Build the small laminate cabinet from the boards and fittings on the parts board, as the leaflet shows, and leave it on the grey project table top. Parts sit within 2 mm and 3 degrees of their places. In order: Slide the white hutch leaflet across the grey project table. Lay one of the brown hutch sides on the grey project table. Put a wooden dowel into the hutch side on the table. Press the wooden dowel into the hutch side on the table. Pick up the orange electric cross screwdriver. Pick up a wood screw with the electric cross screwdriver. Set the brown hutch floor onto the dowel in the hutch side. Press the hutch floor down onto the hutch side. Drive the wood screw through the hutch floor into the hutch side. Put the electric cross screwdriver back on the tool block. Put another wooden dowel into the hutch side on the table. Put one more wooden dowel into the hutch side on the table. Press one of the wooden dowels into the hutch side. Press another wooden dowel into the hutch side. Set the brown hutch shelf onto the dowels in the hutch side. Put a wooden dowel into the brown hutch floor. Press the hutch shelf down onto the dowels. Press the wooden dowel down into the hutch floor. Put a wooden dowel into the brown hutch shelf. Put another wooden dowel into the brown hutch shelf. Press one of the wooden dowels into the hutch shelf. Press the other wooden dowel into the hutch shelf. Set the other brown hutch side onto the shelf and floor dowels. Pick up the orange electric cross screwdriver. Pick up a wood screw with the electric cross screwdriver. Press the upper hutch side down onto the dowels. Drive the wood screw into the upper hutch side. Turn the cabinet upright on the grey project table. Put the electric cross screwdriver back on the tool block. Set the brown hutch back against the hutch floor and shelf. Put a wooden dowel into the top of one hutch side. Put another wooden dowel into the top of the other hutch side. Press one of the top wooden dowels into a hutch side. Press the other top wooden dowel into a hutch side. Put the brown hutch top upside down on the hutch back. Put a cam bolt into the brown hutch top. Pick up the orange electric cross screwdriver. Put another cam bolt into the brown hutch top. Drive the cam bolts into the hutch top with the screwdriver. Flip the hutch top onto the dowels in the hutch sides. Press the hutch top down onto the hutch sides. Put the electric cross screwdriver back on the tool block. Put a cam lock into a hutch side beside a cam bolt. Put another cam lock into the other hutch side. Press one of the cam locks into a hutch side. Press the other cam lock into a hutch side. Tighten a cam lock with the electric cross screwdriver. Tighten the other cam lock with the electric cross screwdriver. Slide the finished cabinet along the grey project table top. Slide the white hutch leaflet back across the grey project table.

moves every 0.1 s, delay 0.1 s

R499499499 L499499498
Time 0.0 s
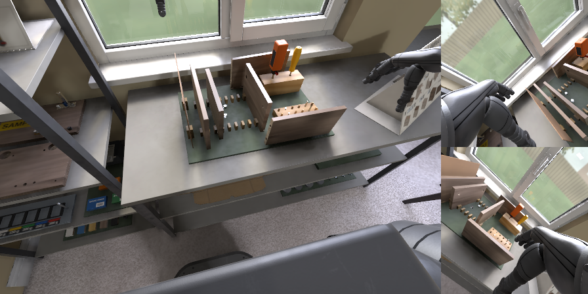C555 R593567335500600500478500598081t513490603i518589604m503590605r489590602l476588586e628556252 L473531358500600500522500402081t513510603i518411604m503410605r489410602l476412586e432493274 E487555

E490495
E465482
E431464
E400448
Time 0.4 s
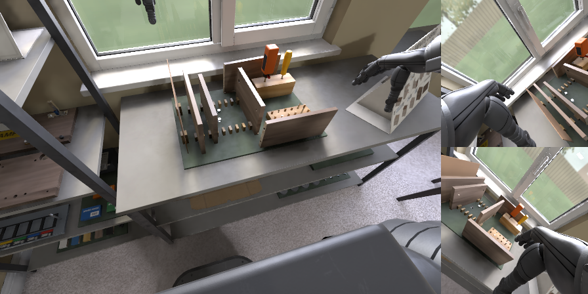C553 R585568341500600500471500596081t513490603i518589604m503590605r489590602l476588586e626557261 L464532355500600500529500404081t513510603i518411604m503410605r489410602l476412586e429493268 E483552

E381438
E380438
E398447
E432465
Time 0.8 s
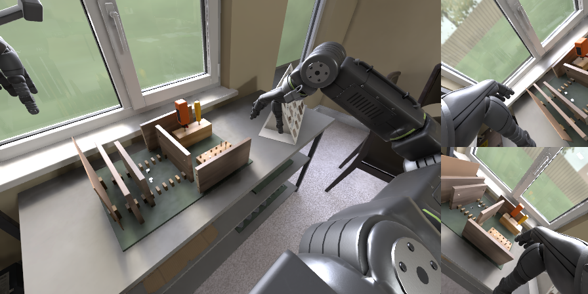C539 R526573364500600500431500572081t513490603i518589604m503590605r489590602l476588586e599562311 L412537322500600500569500428081t513510603i518411604m503410605r489410602l476412586e420498228 E456538

hold
hold
hold
hold
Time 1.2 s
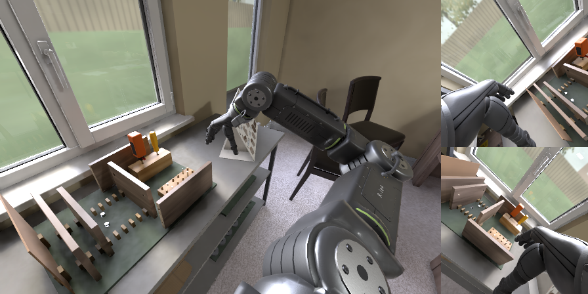C534 R502575365500600500419500559081t513490603i518589604m503590605r489590602l476588586e583564326 L397539304500600500581500441081t513510603i518411604m503410605r489410602l476412586e421500214 E446533

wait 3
L502501500502500498500
L507506504505499493500
L517512511511498483500
L529516519518495471500
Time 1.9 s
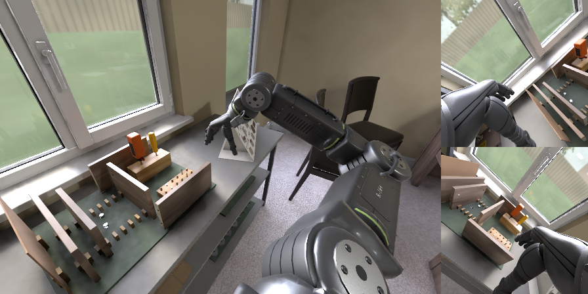C534 R502575365500600500419500559081t513490603i518589604m503590605r489590602l476588586e583564326 L398539304502600501581499441081t513510603i518411604m503410605r489410602l476412586e421501213 E446533

L541516524525491457500
L550509527530486442500
L554496526533480427500
L548477521532474412500
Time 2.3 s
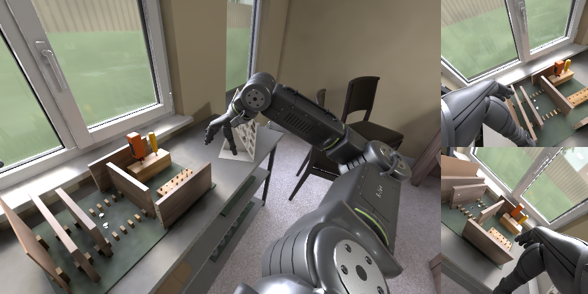C534 R502575365500600500419500559081t513490603i518589604m503590605r489590602l476588586e583564326 L411544313541587526581478445081t513510603i518411604m503410605r489410602l476412586e413507212 E446533

L532457512528469398500
L505443500522466386500
L473438485516466376500
L439446470511468368500
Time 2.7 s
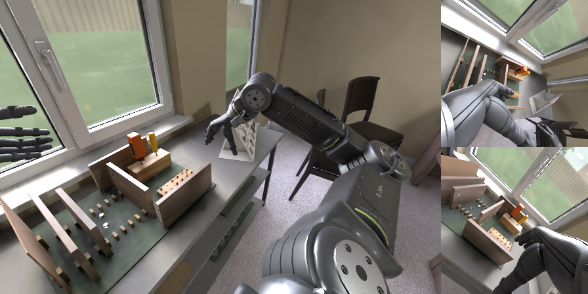C534 R502575365500600500419500559081t513490603i518589604m503590605r489590602l476588586e583564326 L426531320576500565542423451081t513510603i518411604m503410605r489410602l476412586e400522204 E446533

L412465456508472364500
L395491443508476363500
L392519433509479366500e491568445
Re500500500 L400544426511481371500e498560444
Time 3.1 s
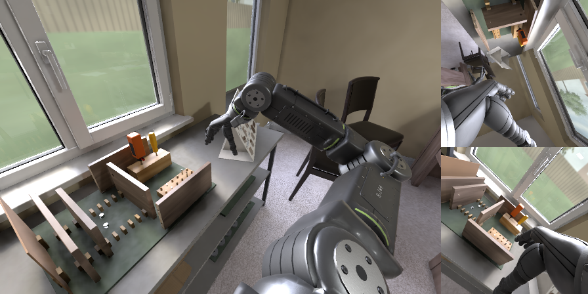C534 R502575365500600500419500559081t513490603i518589604m503590605r489590602l476588586e583564326 L399514310482436575441446440081t513510603i518411604m503410605r489410602l476412586e391544189 E446533

L417561422514481380500e506549443
L438570421516479390500
L458574424515477402500
L476571429514476414500
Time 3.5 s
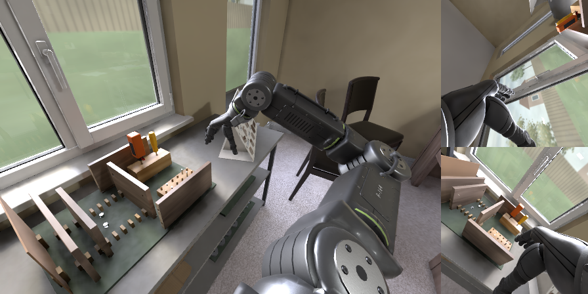C533 R502574366500600500419500559081t513490603i518589604m503590605r489590602l476588586e583564327 L367533285419510558452547426081t513510603i518411604m503410605r489410602l476412586e392560171 E446533

L489563437512476428500
L498553445509478441500e516511467
L504542456506481454500e513507475
L506531467504485467500e510504483
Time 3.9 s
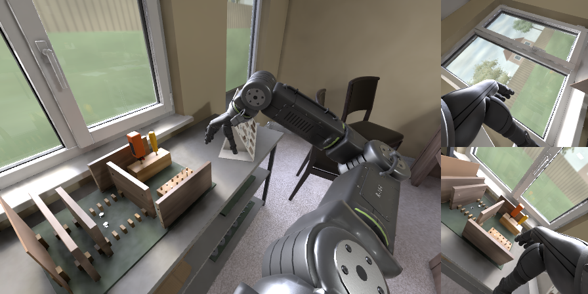C533 R502574366500600500419500559081t513490603i518589604m503590605r489590602l476588586e583564327 L361557264443568546527568432081t513510603i518411604m503410605r489410602l476412586e397567156 E446533

L505520478502490479500e507502488
L503509488501494489500
hold
hold
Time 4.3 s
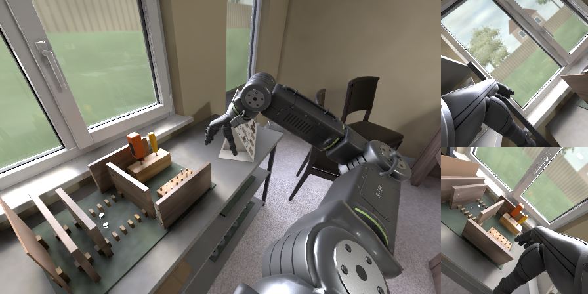C534 R502575366500600500419500559081t513490603i518589604m503590605r489590602l476588586e583564326 L363566255460582541556558440081t513510603i518411604m503410605r489410602l476412586e400569151 E446533

hold
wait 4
L501500498
hold
hold
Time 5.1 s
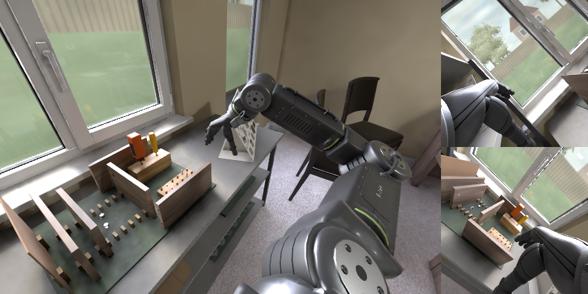C533 R502575366500600500419500559081t513490603i518589604m503590605r489590602l476588586e583564327 L363566254460582541557557441081t513510603i518411604m503410605r489410602l476412586e400569151 E446533

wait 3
R500501500500501501500
R498502501500501502500e498504501
R495504502500502503500e497508502
R492506503501503504500e495512503
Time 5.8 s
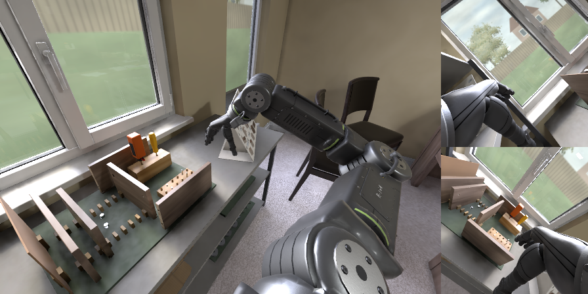C533 R502575366499600500420500559081t513490603i518589604m503590605r489590602l476588586e583564327 L363566254460582541557557441081t513510603i518411604m503410605r489410602l476412586e400569151 E446533

R490508504501504505500e493513504
R486509505501504506500e493515504
R482510505500504507500e490516506
R478510504501503508500e488516507
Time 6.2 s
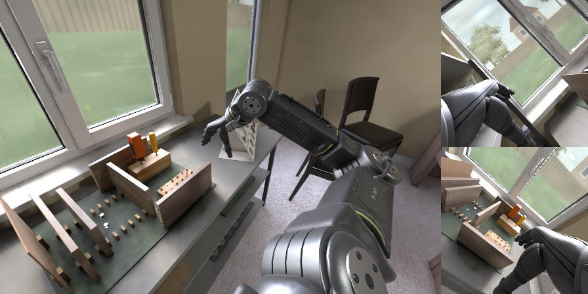C533 R498578368494600500422495562081t513490603i518589604m503590605r489590602l476588586e581568328 L363566254460582541557557441081t513510603i518411604m503410605r489410602l476412586e400569151 E446533

R473510503501503509500e486519508
R468508501502502510500e483519509
R463506499502501510500e480519511
R459503497503500511500e477517512
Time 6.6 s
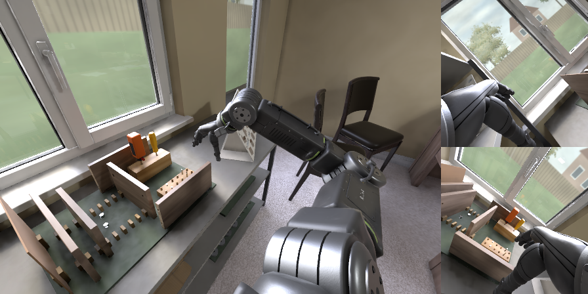C533 R490581369485599502425488565081t513490603i518589604m503590605r489590602l476588586e577574330 L364566254460582541557557441081t513510603i518411604m503410605r489410602l476412586e400569151 E446533

R455500494504499511500e473514514
R452497491505498511500e471511515
R450494488506496511500e470509515
R449490485507495511500e469507515
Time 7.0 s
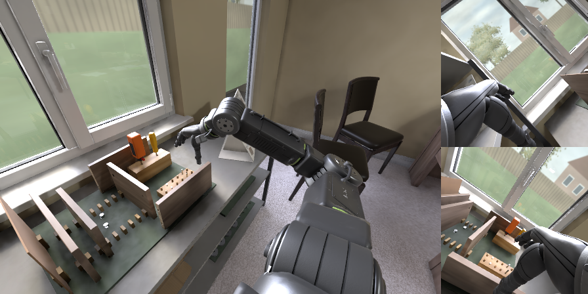C533 R475582368474597505427477564081t513490603i518589604m503590605r489590602l476588586e569578335 L364566254460582541557557441081t513510603i518411604m503410605r489410602l476412586e400569151 E446533

R449487483508495510500e468502516
R451484481508494510500e469499515
R454482480509494509500e470493515
R458481479509493508500e473491513
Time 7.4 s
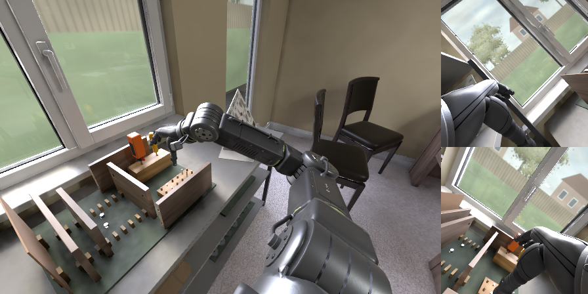C533 R457578364464593511427464558081t513490603i518589604m503590605r489590602l476588586e559579340 L364566254460582541557557441081t513510603i518411604m503410605r489410602l476412586e400569151 E446533

R462482479510493508500e476486512
R467482479509494507500e479486510
R472483481509494506500e482485509
R477484483508495505500e483486507
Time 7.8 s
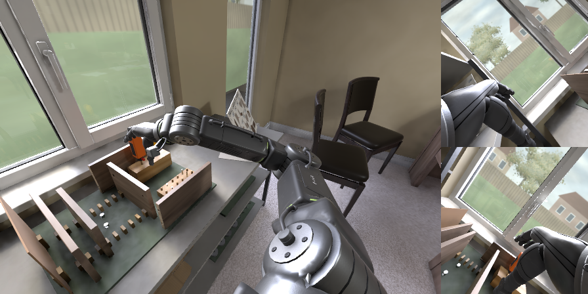C533 R444572357456588518426453548081t513490603i518589604m503590605r489590602l476588586e550575344 L364566254460582541557557441081t513510603i518411604m503410605r489410602l476412586e400569151 E446533

R481487485508496504500e486486506
R486489488506496503500e491486505
R490491490505497503500e492490503
R493494494504498502500e494494502
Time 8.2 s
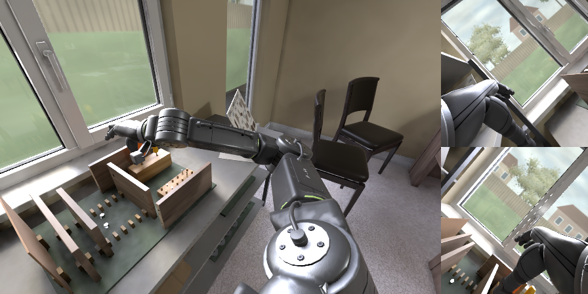C533 R436568353451584523426445540081t513490603i518589604m503590605r489590602l476588586e545570347 L364566254460582541557557441081t513510603i518411604m503410605r489410602l476412586e400569151 E446533

R496496496e495497501
Re498498501
hold
R501499499
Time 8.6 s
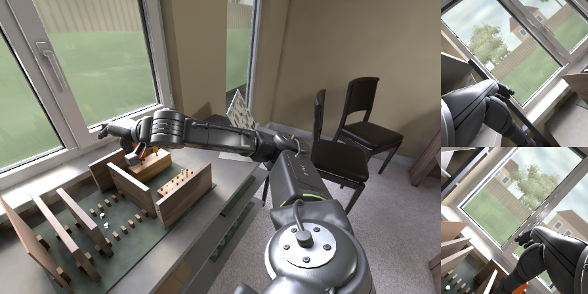C533 R434567351449582526426443536081t513490603i518589604m503590605r489590602l476588586e544569347 L364566254460582541557557441081t513510603i518411604m503410605r489410602l476412586e400569151 E446533

hold
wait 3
R502499499
hold
hold
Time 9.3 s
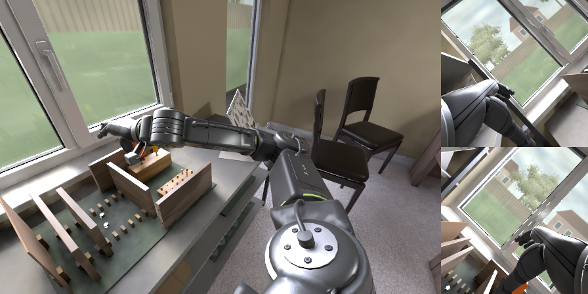C533 R434566351449582525426443536081t513490603i518589604m503590605r489590602l476588586e544568347 L364566254460582541557557441081t513510603i518411604m503410605r489410602l476412586e400568151 E446533

hold
R515484496t500501501i500499501m500498500r500498500l500499501 L511481497t500499500i500501500m500502500r500502500l500501501
R529468494t500505501i500495501m500495500r500495500l500497502 L522462496t500495501i500505501m500505500r500505500l500503502
R541455492t500504501i500495501m500495500r500495500 L532446494i500506501m500505500r500505500
R545452492t500508501i500497500m500495500r500495500l500497502 L536442493t500492501i500507501m500505500r500505500l500503502e491479514
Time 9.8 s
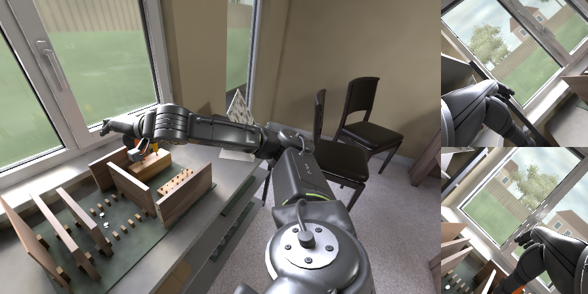C533 R438562350449582526426443536081t513492604i518586605m503587605r490587602l476587587e548566347 L366562254460582541557557441081t513508604i518413605m503413605r490413602l476413586e400567151 E446533

R545452492m500495500r500495500l500496502 L536442493i500506500m500505500r500505500l500504502e491470513
R542454493t500505500i500502499m500495500r500495500e519487493 L535444494t500495500i500505500m500505500r500505500e494461510
R530467494t500503500i500503498m500495500r500495500l500497501e520486492 L537447493t500496500i500504500m500505500r500505500l500503501e499454506
R517481496t500504500i500503498m500495500r500495500l500497501 L541451493t500496500i500505500m500505500r500505500l500502501e501454503
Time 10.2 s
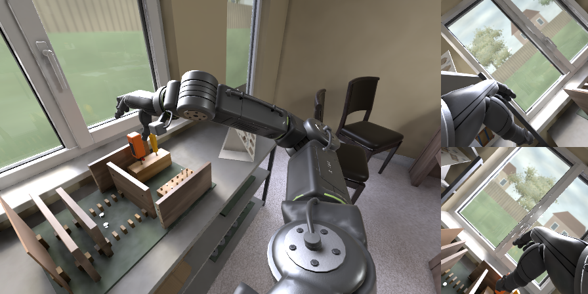C533 R452546348449582526427443536068t513499605i517579607m503581605r490581602l476582589e557558344 L377542252460582541557557441067t513500605i518422605m503419605r490419602l476418589e397558155 E446533

Rt500504500i500504498m500495500r500495500 L547458492t500495500m500505500r500505500e507450499
Rt500504500i500508498m500495500r500495500l501494502 L551466491t500496500i500504500m500505500r500505500l501506502e514447493
Rt500504500m500495500r500495500l501489502 L550474490t500496500i500505500m500505500r500505500l501503501e519449488
Rt500504500m500495500r500495500 L546480490t500496500m500505500r500505500l500503501e521455487
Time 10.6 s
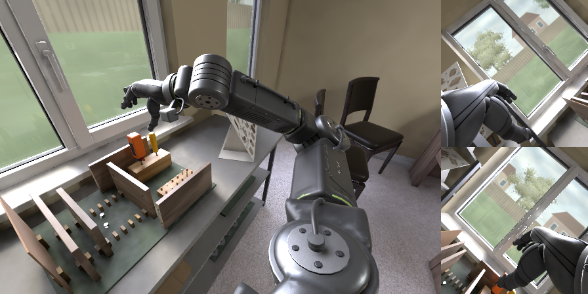C533 R456542347449582525426443536061t513504605i517581607m503575605r490574602l477578590e560556343 L392528250460582541557557441056t513495605i518427605m503425605r490425602l477421590e399542155 E446533

Rt500504500m500495500r500495500l500494500 L537486491t500496500i500505500m500505500r500505500l500506501e519466490
Rt500504500m500495500r500495500l500495500 L527490494t500496500i500505500m500505500r500505500l500507501e515475493
Rt500504500m500495500r500495500l500495500 L516494496t500496500i500505500m500505500r500505500l500506500e510485494
Rm500495500r500495500l500495500 L509497498t500496500i500505500m500505500r500505500l500504500e506491496
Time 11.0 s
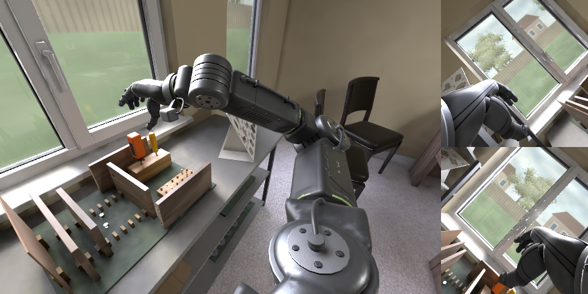C533 R456542347449582525426443536057t513508605i517587605m503568605r490568602l477567592e560556343 L405523247460582541557558441046t513491605i517433605m504432605r490432602l477429592e405529152 E446533

Rt500504500m500495500r500495500l500495500 Lt500496500i500505500m500505500r500505500l500504500
Rt500504500m500495500r500495500l500495500 Lt500496500i500505500m500505500r500505500l500505500
Rt500504500m500495500r500495500l500495500 Lt500496500i500505500m500505500r500505500l500504500
Rt500504500m500495500r500495500l500495500 Lt500495500i500505500m500505500r500505500l500504500
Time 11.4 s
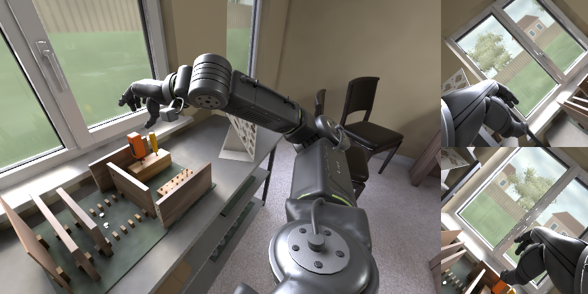C533 R456542347449582525426443536049t513513605i517587605m504562605r490562602l477560592e560556343 L407522247460582541557557441035t513486605i517439605m504438605r490438602l477435592e407527151 E446533

Rt500504500m500495500r500495500l500495500 Lt500495500i500506500m500505500r500505500l500505500
Rt500504500m500495500r500495500l500495500 Lt500495500i500506500m500505500r500505500l500505500
Rt500504500m500495500r500495500l500495500 Lt500495500i500506500m500505500r500505500l500505500 B500499500
Rt500504500m500495500r500495500l500495500 Lt500495500i500506500m500505500r500505500l500505500 B500496500
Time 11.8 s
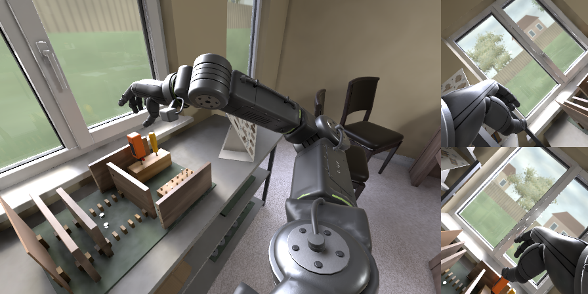C533 R456542347449582525426443536041t513517605i517587605m504556605r490555602l477554592e560556343 L407522247460582541557557441022t513481605i517446606m504444605r490444602l477440592e407527151 E446533

Rt500505500m500495500r500495500l500495500 Lt500495500i500506500m500505500r500505500l500505500 B500492500
Rt500505500m500495500r500495500l500495500 Lt500495500i500506500m500505500r500505500l500505500 B499487500
Rt500505500m500495500r500495500l500495500 Lt500495500i500506500m500505500r500505500l500505500 B499482500
Rt500504500m500495500r500495500l500496500 Lt499494500m500505500r500505500l500505500 B499477500
